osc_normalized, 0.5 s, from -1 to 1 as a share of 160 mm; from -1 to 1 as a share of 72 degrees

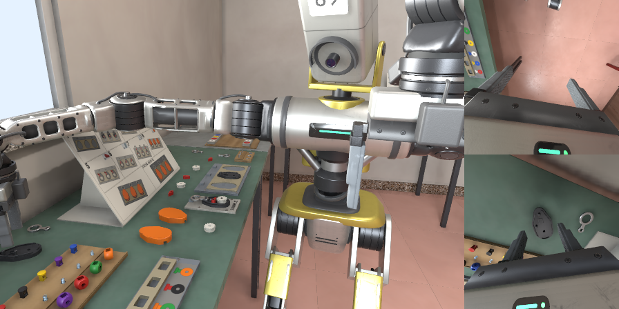R 412 -632 59, 0 1 -100, -77 -64 0, 62. L 452 89 269, 0 0 -100, 0 100 0, 110. Base. Camera 805 8 425, -89 -32 -31, -34 94 0

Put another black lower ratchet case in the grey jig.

[0.002, -0.007, -0.036, 0.001, 0.001, 0.009, -0.13, 0.000, 0.000, 0.000, 0.000, 0.000, 0.000, -1.00, 0.000, 0.000, 0.000]
